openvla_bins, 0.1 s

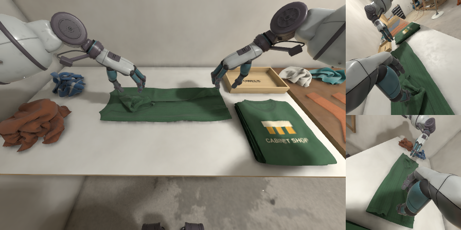R 242 -138 537, 0 61 79, -100 -3 2, 53, tips 21 21 153, 30 95 155, 5 95 155. L -194 -120 538, 2 56 83, -100 5 -1, 62, tips 21 -17 153, 30 -99 155, 6 -99 154. Base. Head 0 52. Camera 495, 0 -62 -79

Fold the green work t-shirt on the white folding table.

128 128 128 128 128 128 114 128 128 128 128 128 128 128 128 128 134 117 129 124 127 130 133 128 128 128 128 128 128 128 128 128 128 128 128 128 128
